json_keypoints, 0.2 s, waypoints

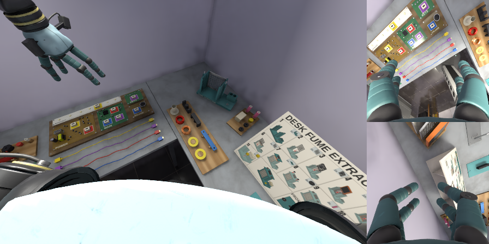R 177 -618 314, 0 1 -100, -24 97 1, 36, tips 19 -26 131, 19 26 131, -19 26 131, -19 -26 131. L 395 386 384, 0 0 -100, 0 -100 0, 112, tips 19 66 131, 19 -66 131, -19 -66 131, -19 66 131. Base. Head 8 60. Camera 117 9 646, 50 7 -86, 14 -99 0
{"right": {"points": [176.6, -619.3, 434.4, 183.6, -645.0, 314.1, 170.3, -591.0, 314.7], "thumb": [18.6, -25.6, 130.7], "index": [18.6, 26.2, 131.2], "middle": [-18.6, 25.9, 131.2], "ring": [-18.6, -25.8, 131.2]}, "left": {"points": [395.2, 386.5, 504.5, 395.1, 320.6, 384.5, 395.0, 452.3, 384.4], "thumb": [18.6, 66.1, 131.1], "index": [18.6, -66.1, 131.0], "middle": [-18.6, -66.2, 131.0], "ring": [-18.6, 66.1, 131.0]}, "base": [0.0, 0.0, 0.000], "head": [0.140, 1.039]}

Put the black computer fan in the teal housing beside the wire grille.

{"right": {"points": [115.6, -660.7, 421.3, 115.4, -688.4, 301.3, 114.8, -632.6, 301.4], "index": [18.6, 26.4, 131.1], "middle": [-18.6, 25.6, 131.1], "ring": [-18.6, -25.7, 131.1]}, "left": {"points": [395.4, 386.4, 504.4, 395.3, 320.7, 384.4, 395.2, 452.4, 384.5]}, "base": [0.0, 0.1, 0.000]}
